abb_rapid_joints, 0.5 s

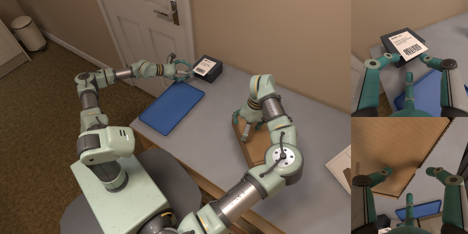R joints 102 10 -97 70 -104 110 51, 539 -10 110, -14 7 -99, -88 45 15, 81, tips 0 -50 147, 42 24 147, -41 24 146. L joints 58 79 -68 98 -92 18 -75, 601 441 84, 85 -32 -41, -11 -88 46, 49, tips 0 33 147, 28 -16 147, -28 -16 147. Torso joints 246. Base. Camera 62 -367 978, 27 55 -79, 79 -59 -14
T_ROB_R: MoveAbsJ [101.7,10.1,-96.7,69.7,-104.4,110.0,50.5], vmax, fine, tool0;
T_ROB_R: g_MoveTo 81.2;
T_ROB_R: Set_thumb [0.0,-49.8,146.9];
T_ROB_R: Set_index [41.7,24.0,146.9];
T_ROB_R: Set_middle [-41.3,24.0,146.4];
T_ROB_L: MoveAbsJ [57.9,79.5,-68.1,97.9,-91.7,17.7,-75.1], vmax, fine, tool0;
T_ROB_L: g_MoveTo 49.4;
T_ROB_L: Set_thumb [0.0,32.7,146.7];
T_ROB_L: Set_index [28.1,-16.5,146.7];
T_ROB_L: Set_middle [-28.4,-16.3,146.7];
Set_torso [245.6];
Set_base [0.0,0.0,0.0];

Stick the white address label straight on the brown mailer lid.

T_ROB_R: MoveAbsJ [105.4,19.2,-98.5,76.9,-105.6,110.5,48.0], vmax, fine, tool0;
T_ROB_R: Set_thumb [0.0,-48.5,147.0];
T_ROB_R: Set_index [42.3,24.2,146.9];
T_ROB_R: Set_middle [-41.8,24.2,146.4];
T_ROB_L: MoveAbsJ [60.3,74.3,-68.1,94.6,-99.4,20.7,-69.8], vmax, fine, tool0;
T_ROB_L: g_MoveTo 30.5;
T_ROB_L: Set_thumb [0.0,23.0,146.7];
T_ROB_L: Set_index [19.7,-11.5,146.7];
T_ROB_L: Set_middle [-19.1,-10.9,146.7];
Set_base [0.0,-0.1,0.0];
